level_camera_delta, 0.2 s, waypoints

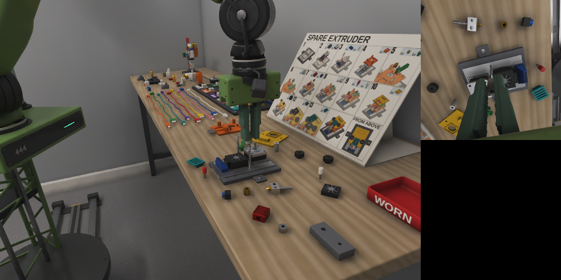R 68 234 546, 0 100 0, -94 0 -34, 11. Base. Camera 317, -3 38 92, 100 7 0

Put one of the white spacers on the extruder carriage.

R501502501500500500497 B500500500
